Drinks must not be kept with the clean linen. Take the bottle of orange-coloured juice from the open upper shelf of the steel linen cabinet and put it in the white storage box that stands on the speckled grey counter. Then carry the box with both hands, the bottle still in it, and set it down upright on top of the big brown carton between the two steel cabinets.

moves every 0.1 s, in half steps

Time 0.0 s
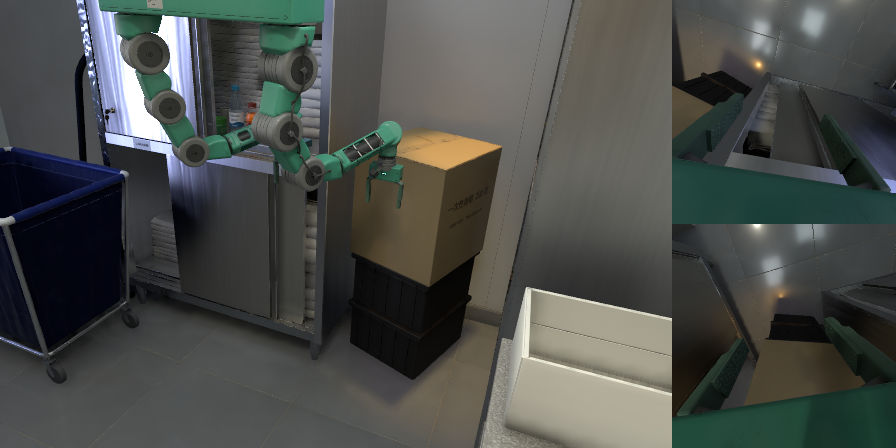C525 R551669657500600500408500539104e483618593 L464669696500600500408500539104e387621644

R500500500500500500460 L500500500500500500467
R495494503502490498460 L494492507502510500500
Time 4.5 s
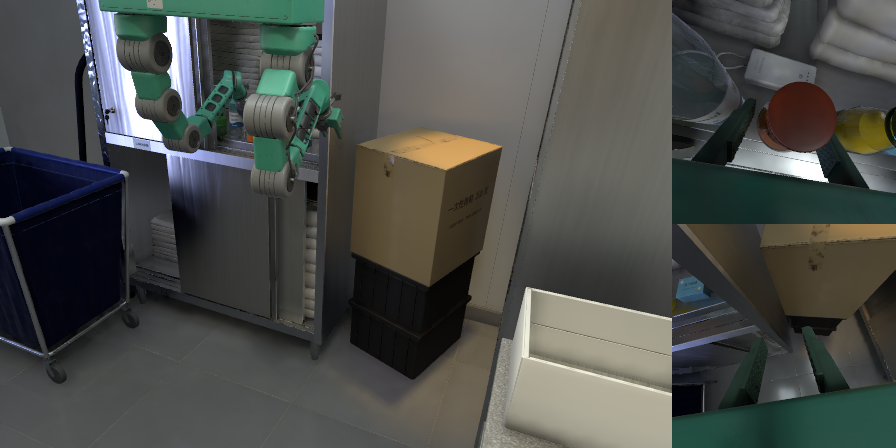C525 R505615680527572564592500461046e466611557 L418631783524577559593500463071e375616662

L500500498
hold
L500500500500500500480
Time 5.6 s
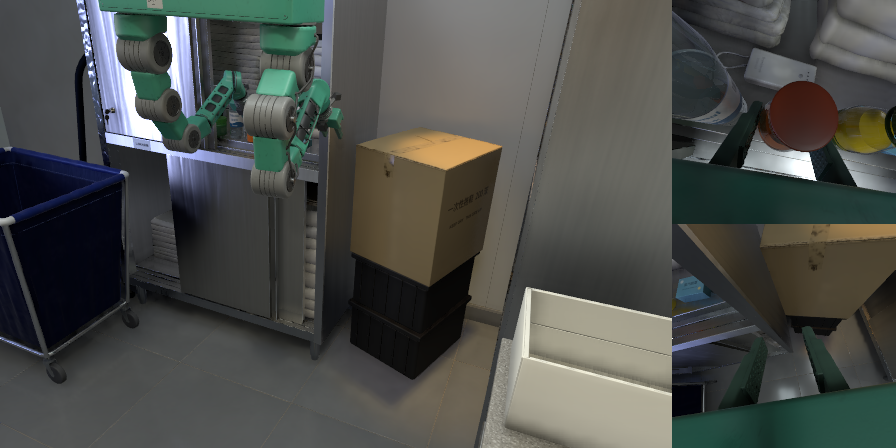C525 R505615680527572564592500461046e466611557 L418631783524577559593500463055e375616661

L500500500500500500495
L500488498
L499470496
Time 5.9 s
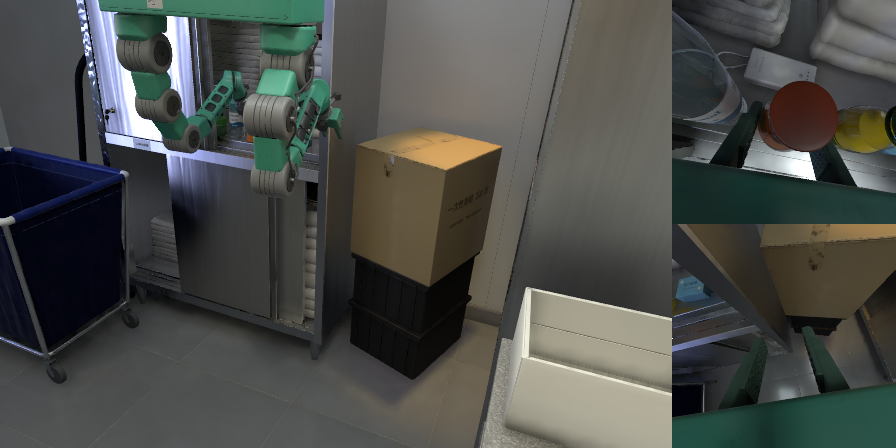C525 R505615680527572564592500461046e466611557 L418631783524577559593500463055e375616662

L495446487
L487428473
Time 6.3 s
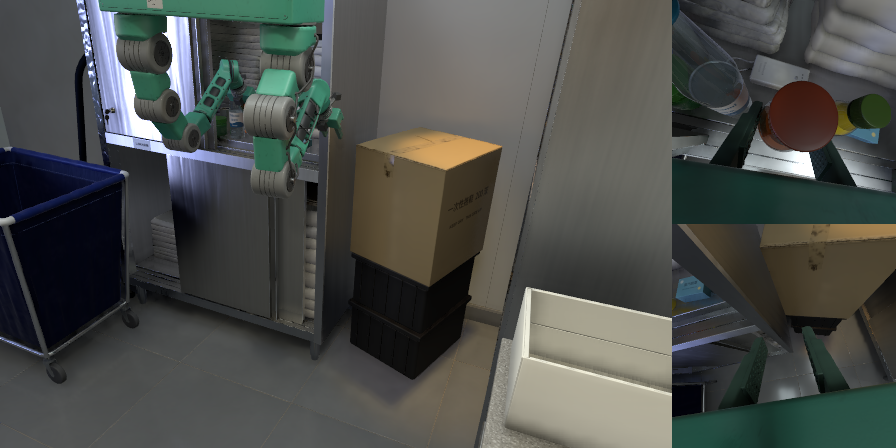C525 R505615680527572564592500461046e466611557 L416618777524577559593500463054e375616661

L464460417
L461470409
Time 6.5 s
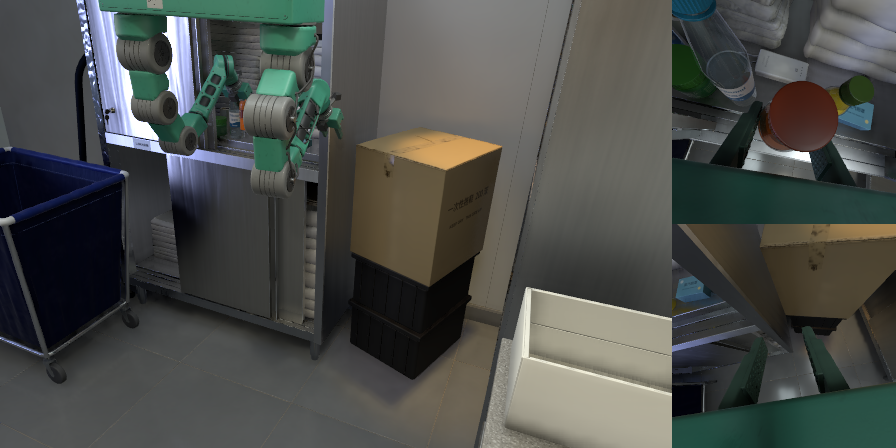C525 R505615680527572564592500461046e466611557 L412614768524577560593500463054e373618656

L473476403
L493480401e483520431
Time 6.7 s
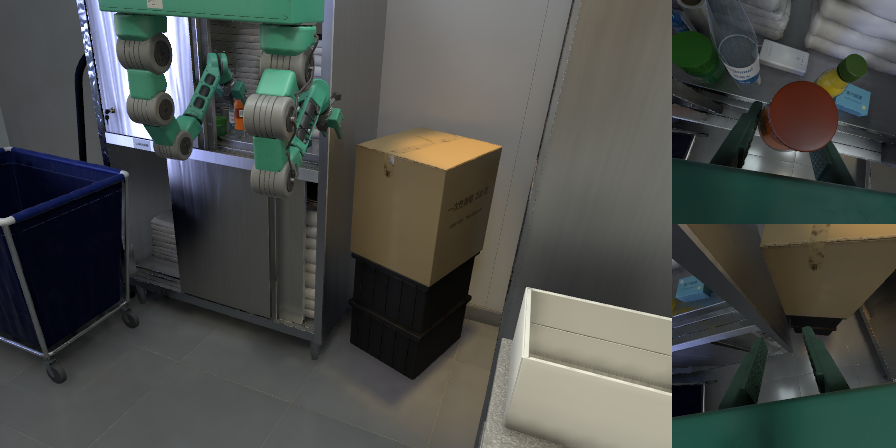C525 R505615680527572564592500461046e466611557 L409612758524577560593500463054e370620648

Re499494496 L520486402500502500500e486516436
L543492407e489512443
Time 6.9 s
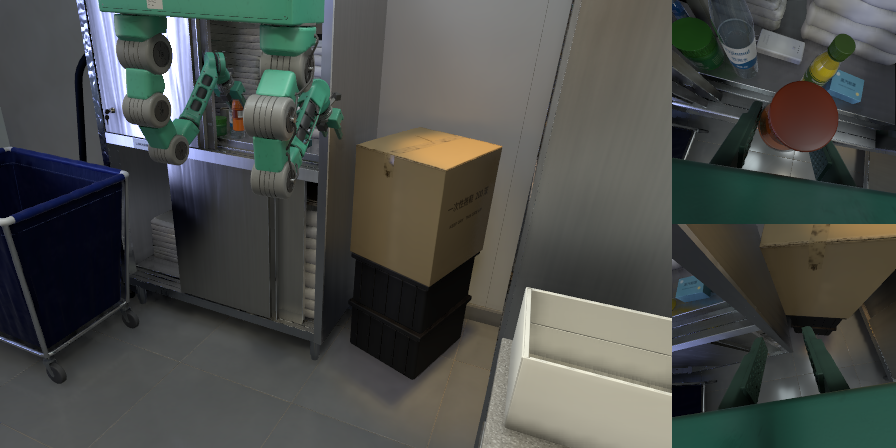C525 R505615680527572564592500461046e466611557 L411610748524577560593500463054e369621642

L557496411e489506451
L564500413e490506457
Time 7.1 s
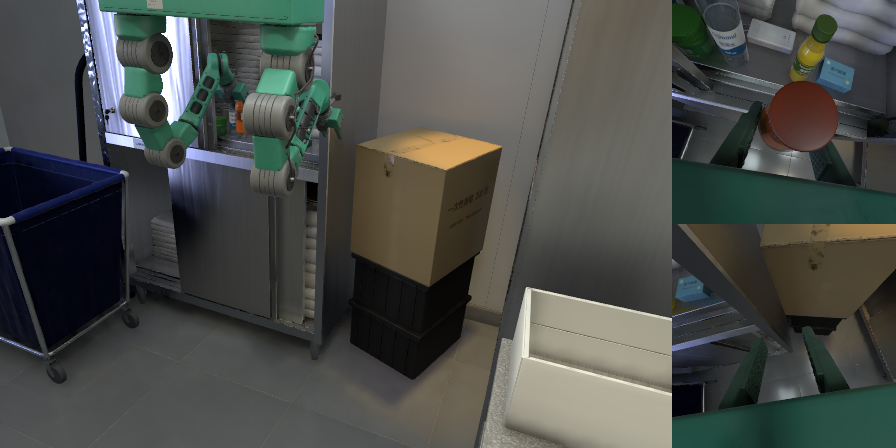C525 R505616680527572564592500461046e466611557 L416610739524577560593500463054e368622636

L566498415e486504467
L566500415500502500500e487502473
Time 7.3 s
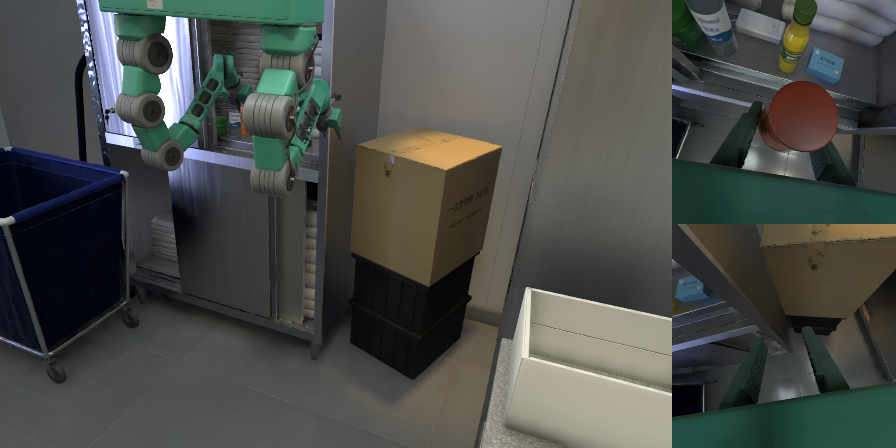C525 R505616680527572564592500461046e466611557 L423610730524577560593500463054e367622633

L563498419e487500481
L560498426e490500488
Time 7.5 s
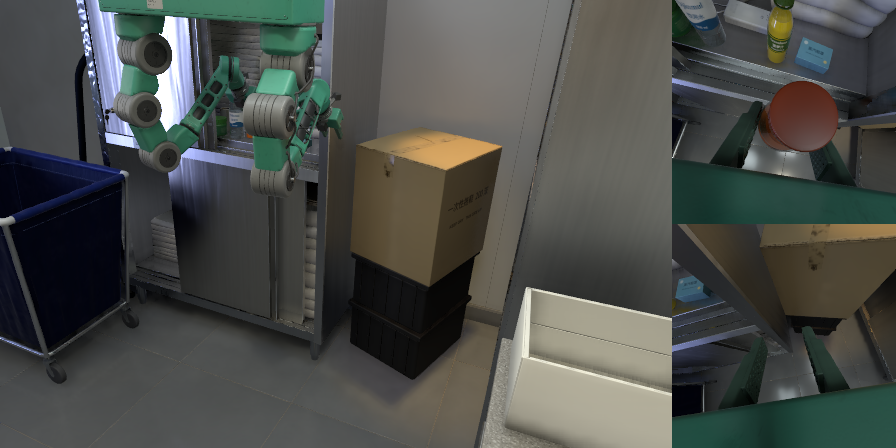C525 R505615680527572564592500461046e466611557 L430610722524577560593500462054e365622630

L549498439e495500495
L536498454e496500497
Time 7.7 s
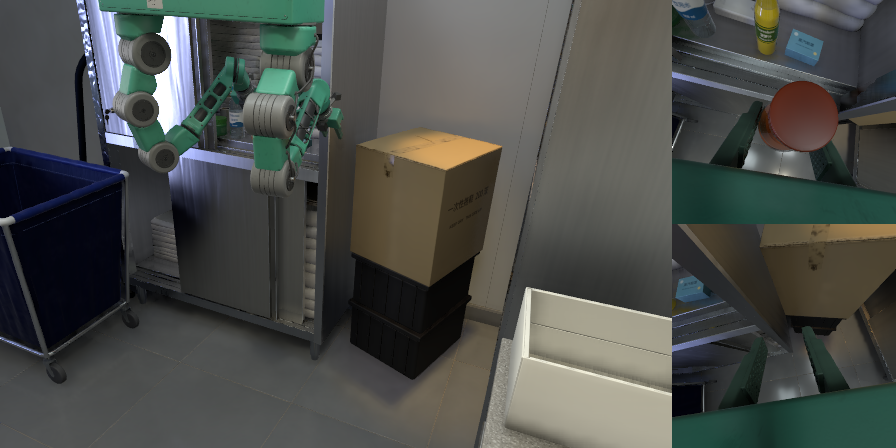C525 R505615680527572564592500461046e466611557 L435610715524577560592500462054e365622630

R500500500 L522498472e498502500
L511498488500502500500e500500500
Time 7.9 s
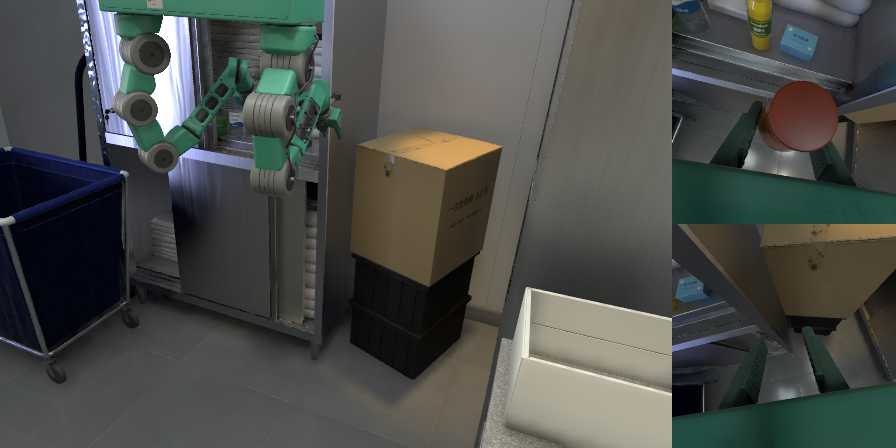C525 R505615680527572564592500461046e466611557 L438610712524577560592500462054e365622629

Le500502500
hold
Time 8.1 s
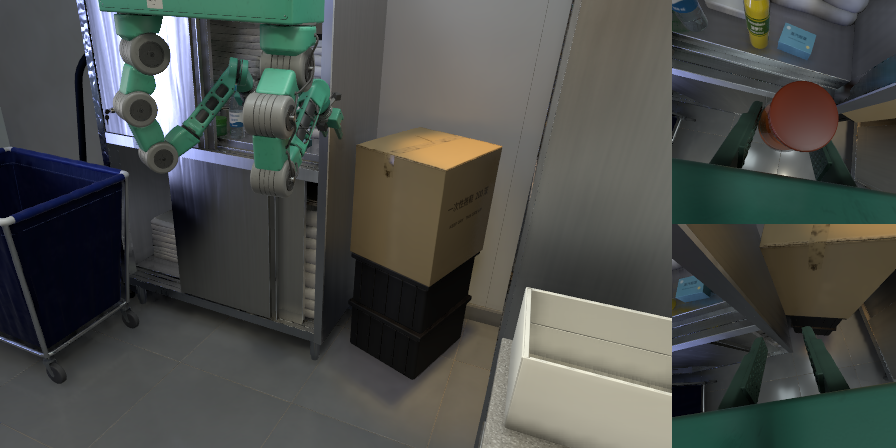C525 R505615680527572564592500461046e466611557 L438610711525577559592500461054e365622630

hold
L500498500
B500498497
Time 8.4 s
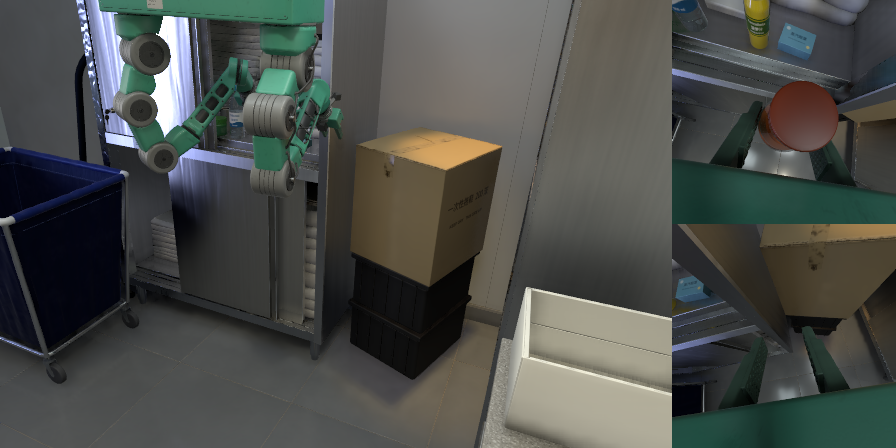C525 R505615680527572564592500461046e466611557 L438610711525577559592500461054e365622630

B500494490
B500489483
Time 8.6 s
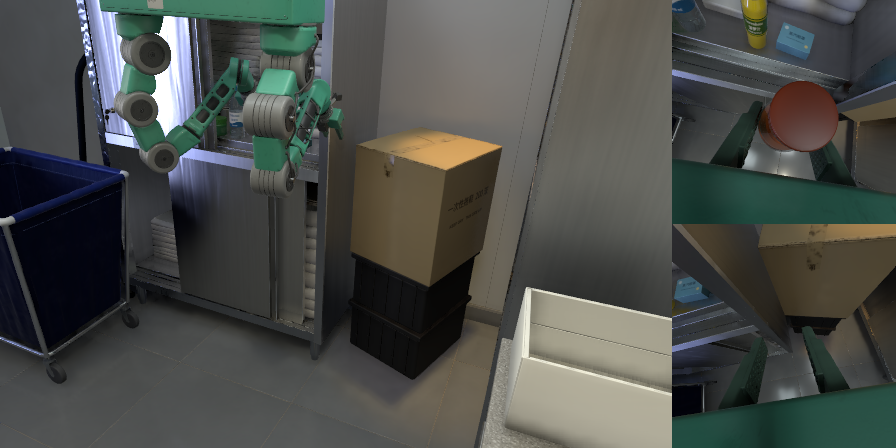C525 R506615678528572564592500460046e466611556 L440610711525577559592500460054e366622630

B500485476
B501481469
